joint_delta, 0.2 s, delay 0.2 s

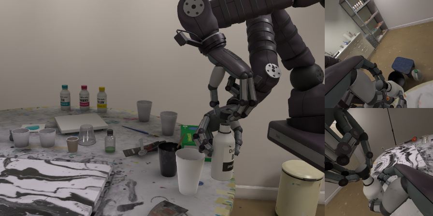R joints -16 37 21 121 31 -38 19, 571 137 196, 27 79 -55, 95 -32 0, 43, tips 16 11 140, 24 70 140, 6 70 140, -10 36 58, -23 36 52. L joints -43 46 -30 75 -16 102 150, 571 140 287, 0 0 -100, 64 -77 0, 21, tips 14 -22 139, 24 -56 140, 6 -60 141, -10 -37 56, -23 -36 51. Torso joints 485. Camera 916 749 484, -29 -92 -27, -96 29 4

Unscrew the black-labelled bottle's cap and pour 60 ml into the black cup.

R503483489503502527486485t504543487i497477492m500479491r500500500l500500500 L500495498493496511494485t502490498i499505498m500506497r500500500l500500500
